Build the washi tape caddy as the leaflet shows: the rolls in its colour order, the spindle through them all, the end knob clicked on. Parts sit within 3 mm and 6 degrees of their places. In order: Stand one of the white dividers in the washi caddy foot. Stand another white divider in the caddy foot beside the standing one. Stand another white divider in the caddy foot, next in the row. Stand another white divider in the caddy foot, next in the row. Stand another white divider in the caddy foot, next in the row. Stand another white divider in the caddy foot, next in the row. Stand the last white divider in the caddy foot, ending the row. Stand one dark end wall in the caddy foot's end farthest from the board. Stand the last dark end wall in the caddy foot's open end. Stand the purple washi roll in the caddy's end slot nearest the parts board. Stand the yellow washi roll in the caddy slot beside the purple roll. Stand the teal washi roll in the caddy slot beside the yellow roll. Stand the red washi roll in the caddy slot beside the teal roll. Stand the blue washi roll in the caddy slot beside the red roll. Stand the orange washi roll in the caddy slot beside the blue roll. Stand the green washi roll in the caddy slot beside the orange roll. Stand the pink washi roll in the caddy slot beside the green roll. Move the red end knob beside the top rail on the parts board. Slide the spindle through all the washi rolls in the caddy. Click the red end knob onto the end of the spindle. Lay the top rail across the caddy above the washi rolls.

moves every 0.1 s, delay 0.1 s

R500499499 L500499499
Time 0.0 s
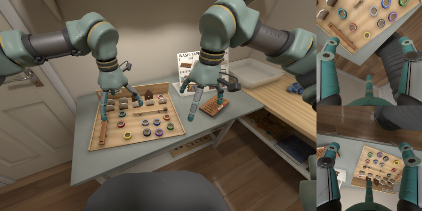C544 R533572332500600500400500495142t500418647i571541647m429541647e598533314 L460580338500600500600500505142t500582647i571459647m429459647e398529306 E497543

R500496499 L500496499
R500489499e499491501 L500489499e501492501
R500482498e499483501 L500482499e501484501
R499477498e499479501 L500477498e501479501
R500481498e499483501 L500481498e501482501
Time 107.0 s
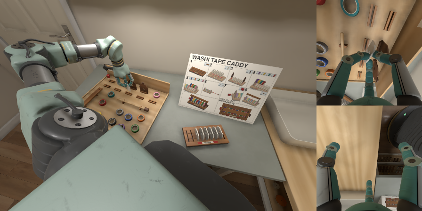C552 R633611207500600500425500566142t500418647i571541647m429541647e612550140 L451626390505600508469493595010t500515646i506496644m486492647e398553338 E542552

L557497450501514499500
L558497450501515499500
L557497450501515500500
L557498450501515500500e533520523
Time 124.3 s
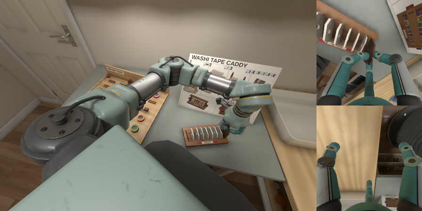C552 R632611207500600500425500566142t500418647i571541647m429541647e611550140 L578626318513599508543487589009t500515646i506496644m486492646e508570347 E542552

L499499500500500500500
L498498498500500500500
hold
L498499499
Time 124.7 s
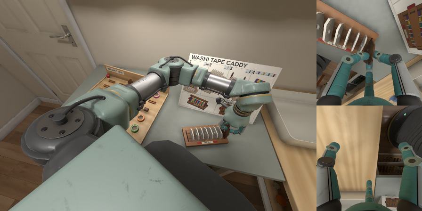C552 R632611207500600500425500566142t500418647i571541647m429541647e611550140 L578626318513599506544489589010t500515646i506496644m486492646e508570347 E542552

hold
hold
L498497499498500501500
L498494499
hold
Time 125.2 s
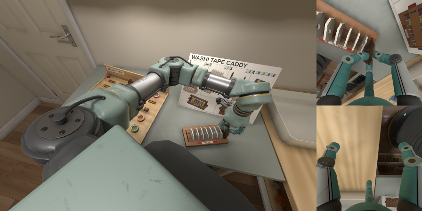C552 R632611207500600500425500566142t500418647i571541647m429541647e611550140 L578626318512599505544490589010t500515646i506496644m486492646e508570347 E542552

hold
hold
hold
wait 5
L500498500504500500500
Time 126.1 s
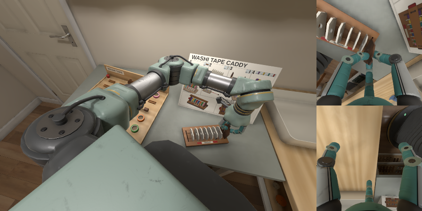C552 R632611207500600500425500566142t500418647i571541647m429541647e611550140 L578625318512599504544491589010t500515646i506496644m486492646e508569347 E542552

L501497500506500500500
L501496500506500500500
hold
hold
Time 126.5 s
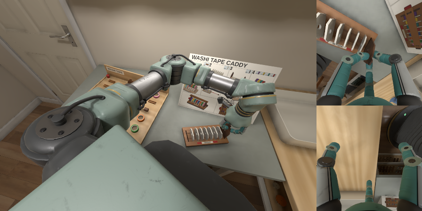C552 R632611207500600500425500566142t500418647i571541647m429541647e611550140 L578624318512599509544486589010t500515646i506496644m486492646e509568347 E542552

hold
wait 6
L499500499500499500500
L499501499
L499502499
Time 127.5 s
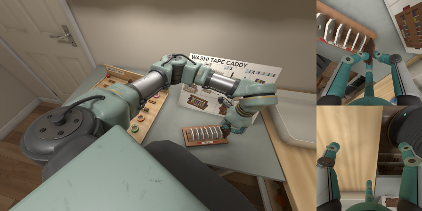C552 R632611207500600500425500566142t500418647i571541647m429541647e611550140 L578624318511599510544486589010t500515646i506496644m486492646e510567346 E542552

L499502500
L498502500
L498502500
L498503500
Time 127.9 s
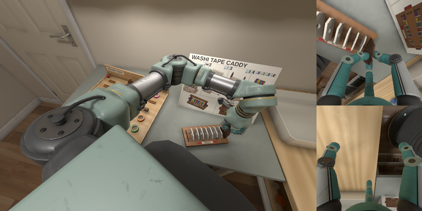C552 R632611207500600500425500566142t500418647i571541647m429541647e611550140 L578625318511599510543486589010t500515646i506496644m486492646e510568346 E542552

hold
L499501499499500500500
L499501499498500500500
L499502500497500500500
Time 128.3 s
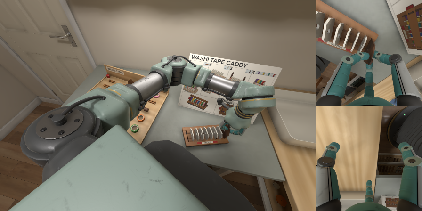C552 R632611207500600500425500566142t500418647i571541647m429541647e611550140 L578626318511599510543486589010t500515646i506496644m486492646e510569346 E542552

L499502502496500500500
L499503503496500500500
L499503503496500500500
L499503502496500501500
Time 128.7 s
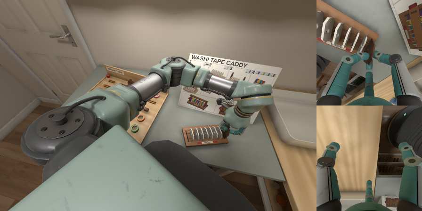C552 R632611207500600500425500566142t500418647i571541647m429541647e611550140 L578627318511599506543490590010t500515646i506496644m486492646e509570346 E542552

L499502502
hold
hold
hold
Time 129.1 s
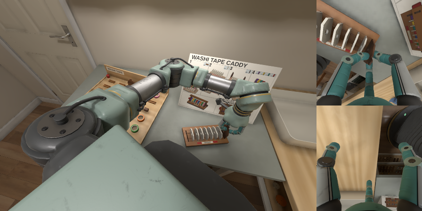C552 R632611207500600500425500566142t500418647i571541647m429541647e611550140 L579629319510599503543493590010t500515646i506496644m486492646e508571346 E542552

Lt500505500i505497500m498499500
Lt500508500m496498500
Lt500507499m495497500
Li505497499
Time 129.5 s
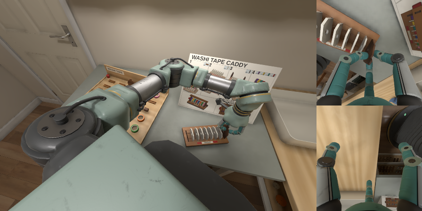C552 R632611207500600500425500566142t500418647i571541647m429541647e611550140 L578629319510599503543493590017t500520646i510494644m484491646e508571346 E542552

Lt500499500i506497500m500499500
Lt500497501i507496502m502501500
hold
Li503499502
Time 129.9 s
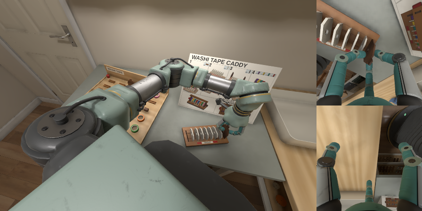C552 R632611207500600500425500566142t500418647i571541647m429541647e611550140 L578629319510599503543493590023t500520646i516490645m483490646e508571346 E542552

hold
hold
L498483500i499501500
L495468503t500497499i497502499m504502499
L481460512500496500500t500499500i499501500m500500501
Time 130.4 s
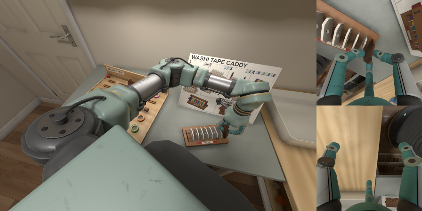C552 R632611207500600500425500566142t500418647i571541647m429541647e611550140 L578627319510599503543493590023t500519646i518490646m484491646e508571346 E542552

L465464522500492500500t500498499i498501499m503502499
L451475532500488500500t500501501i500500501m498499501
L444484537499486500500
L440492539499485500500
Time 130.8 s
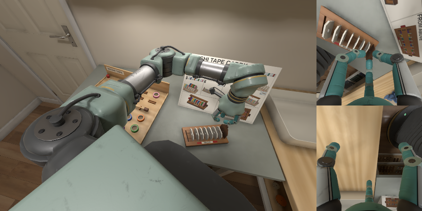C552 R632611207500600500425500566142t500418647i571541647m429541647e611550140 L568616326510599504535493593020t500518646i516491646m485491646e500564352 E542552

L440495539499485500500
L440496539499486501500
L440496539500486501500
L439496540500485501500
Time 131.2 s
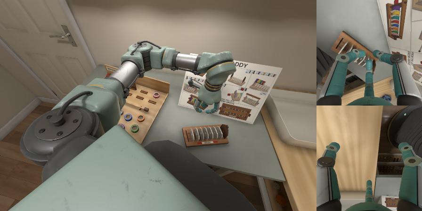C552 R632611207500600500425500566142t500418647i571541647m429541647e611550140 L549615339509599504519494598021t500519647i516491647m484491647e481563359 E542552

L439496540500485500500
L439496540499485500500
L439496540499485500500
L439496540499485501500
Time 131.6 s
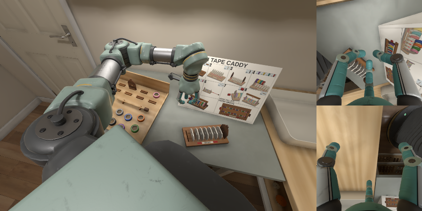C552 R633611207500600500425500566142t500418647i571541647m429541647e611550140 L530614351508599505503494600021t500519647i516491647m484491647e459562362 E542552

L439496540500485501500
L439496540500485501500
L439496539500485500500
L440496539500485500500
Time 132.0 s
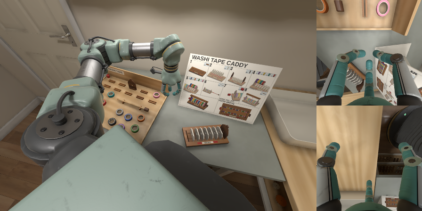C552 R633611207500600500425500566142t500418647i571541647m429541647e611550140 L511613364507600506486495599021t500519647i516491647m484491647e439560360 E542552

L440496540500485500500
L440496540499486501500
L439496540499486501500
L439496539500485501500
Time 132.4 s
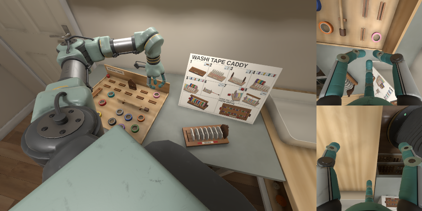C552 R633611207500600500425500566142t500418647i571541647m429541647e611550140 L492612377506600506471496595021t500519647i516491647m484491647e423558354 E542552

L439496539500485500500
L440496539500485500500
L440496540500485500500
L440498539500485501500
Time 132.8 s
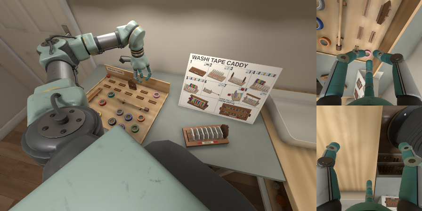C552 R633611207500600500425500566142t500418647i571541647m429541647e612550140 L473611390505600506455496589021t500519647i516491647m484491647e412555349 E542552

L442502538500486501500
L455513529500489500500
L470524519500493500500
L485522509
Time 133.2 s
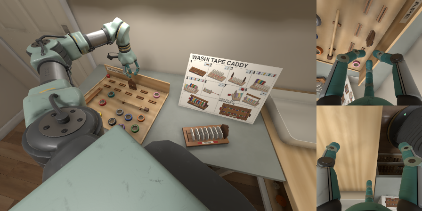C552 R633611207500600500425500566142t500418647i571541647m429541647e612550140 L457613401504600506443497582021t500519647i516491647m484491647e407554345 E542552

L493514503
L498505500501499500500
L499500499
hold
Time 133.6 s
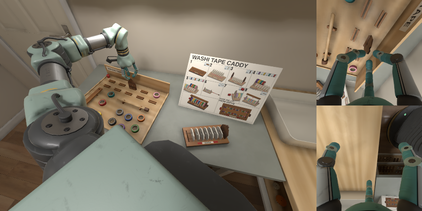C552 R633611207500600500425500566142t500418647i571541647m429541647e612550140 L454618403503600506441497581021t500519647i516491647m484491647e407556345 E542552

hold
L499510499
L499521499500499501500
L499529499
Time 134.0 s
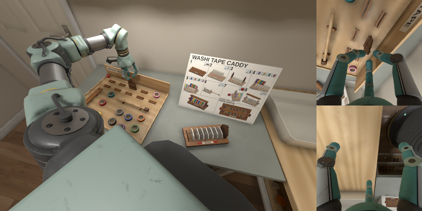C552 R633611207500600500425500566142t500418647i571541647m429541647e612550140 L454620403503600507441496581021t500519647i516491647m484491647e407556345 E542552

L500528499
L500519499500500500500
hold
hold
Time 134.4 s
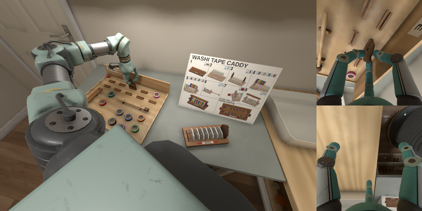C552 R633611207500600500425500566142t500418647i571541647m429541647e612550140 L454628403502600507440496580021t500519647i516491647m484491647e408558345 E542552

L499500499
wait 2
Lt500497500i493504498m503502500
hold
Li493504498
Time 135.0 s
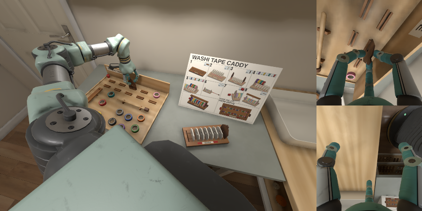C552 R633611207500600500425500566142t500418647i571541647m429541647e612550140 L454629403502600507440496580020t500518647i515491646m484491647e408558345 E542552

Li493504498
Li493504498
Li493504497
Lt500499499i492505496m501499499
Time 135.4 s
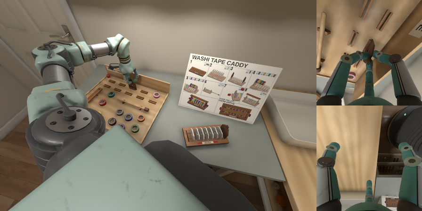C552 R633611207500600500425500566142t500418647i571541647m429541647e612550140 L454629403502600507440496580011t500516647i508495645m486493647e408558345 E542552

Lt500498499i491505495m502499499
Lt500497498i490505494m503498498
Lt500496498m504498498
Lt500495498i490505494m505497498
Lt500495499m506497499
hold
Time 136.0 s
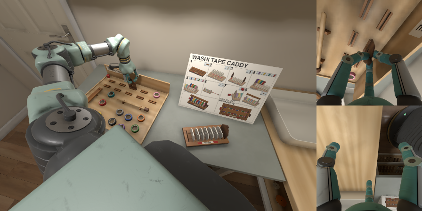C552 R633611207500600500425500566142t500418647i571541647m429541647e612550140 L454629403502600507440496580010t500515646i506496644m486492646e408558345 E542552

hold
hold
hold
L501499498
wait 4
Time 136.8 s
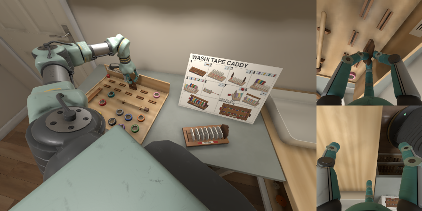C552 R633611207500600500425500566142t500418647i571541647m429541647e612550140 L454629403502600507440496580010t500515647i506495645m486491647e408558345 E542552

L502487497500501500500
L506477492500502500500
L517473480501507500500
L530478465501512499500
L540486454501516499500
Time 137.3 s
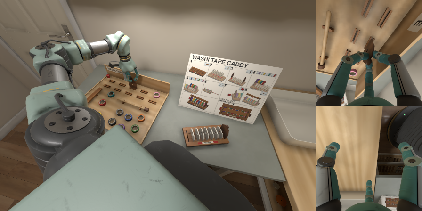C552 R633611207500600500425500566142t500418647i571541647m429541647e612550140 L456624401503600507442496582010t500515647i506495645m486491647e407557345 E542552

L544491448501518499500
L546495446501518500500
L547496446501519500500
L547497446501519500500
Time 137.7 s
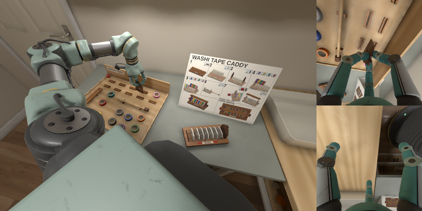C552 R633611207500600500425500566142t500418647i571541647m429541647e612550140 L469620386504600508458494591010t500515647i506495645m486491647e407557345 E542552

L547497446502519499500
L546497446502519499500e525506515
L547497445501519499500
L547497445501519499500
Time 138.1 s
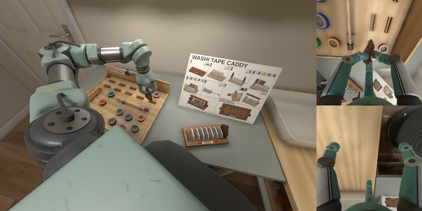C552 R633611207500600500425500566142t500418647i571541647m429541647e612550140 L485620369506599509478492597010t500515647i506495645m486491647e412559349 E542552

L547497446501519500500
L546497446501519500500
L546497446501519499500
L546497446501519499500
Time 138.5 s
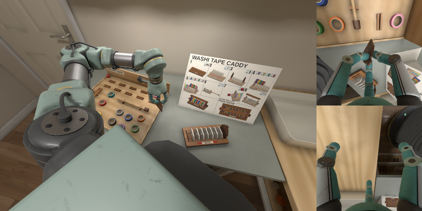C552 R633611207500600500425500566142t500418647i571541647m429541647e611550140 L500620352508599509499491600010t500515647i506495645m486491647e426562355 E542552

L546496446501519499500
L546496446501519499500
L546497446502519499500e578503508
L546498446502519499500e580503503
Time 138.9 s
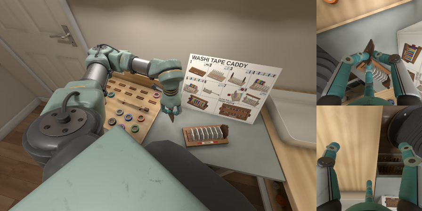C552 R633611207500600500425500566142t500418647i571541647m429541647e611550140 L515619335511599508520490597010t500515647i506495645m486491647e446566360 E542552

L545501448501518500500
L537510456501515500500
L528518467501511499500
L515517480500507499500
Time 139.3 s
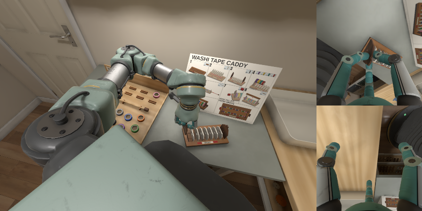C552 R633611207500600500425500566142t500418647i571541647m429541647e611550140 L530619319513599508539488591010t500515647i506495645m486491647e471567361 E542552

hold
hold
hold
L499499500500500500500
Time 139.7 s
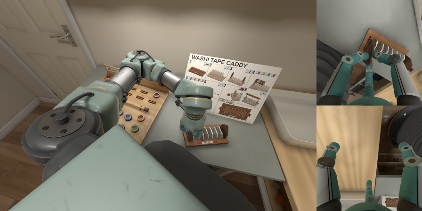C552 R632611207500600500425500566142t500418647i571541647m429541647e611550140 L534624314514599507544487589010t500514647i506495645m486491647e477571359 E542552

L499499500
hold
hold
hold
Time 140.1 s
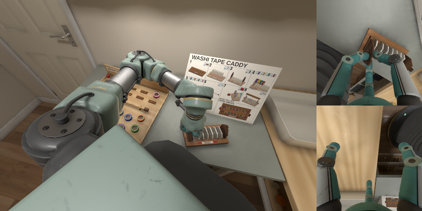C552 R632611207500600500425500566142t500418647i571541647m429541647e611550140 L534624314513599507544487589010t500514647i506495645m486491647e477571359 E542552

hold
hold
L498499500
L497499501
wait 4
